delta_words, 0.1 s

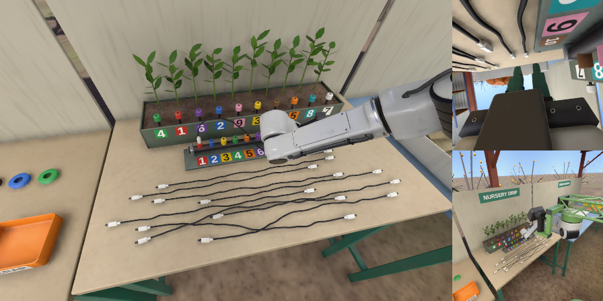R 308 481 429, 79 57 21, -26 0 97, 19. Base. Head -12 50. Camera 536, 0 77 64, 100 0 0

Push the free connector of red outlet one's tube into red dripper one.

R right 27 down 11 away 6 tipaway 0 close 3 B500500500
